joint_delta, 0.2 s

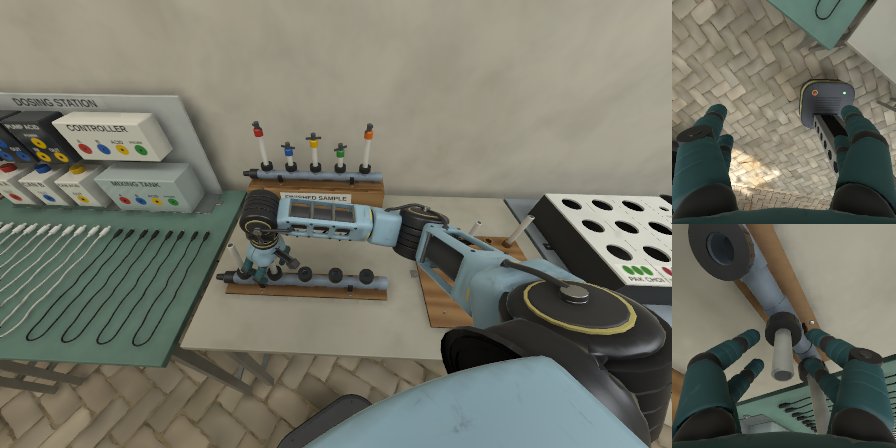R joints 58 25 -66 98 -125 92 125, 492 -45 879, 18 10 -98, -48 88 0, 47, tips 18 -32 131, 19 32 131, -19 31 131, -19 -31 131. L joints 120 95 -96 127 -77 110 -56, 328 377 1068, 0 0 -100, 0 -100 0, 112, tips 19 66 131, 19 -66 131, -19 -66 131, -19 66 131. Torso joints 689. Base. Head -29 47. Camera 123 -38 1389, 59 -34 -73, -49 -87 0

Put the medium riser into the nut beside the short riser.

R531502526522532547508499t500500500i500500500m500500500r500500500 B500500500 E500500
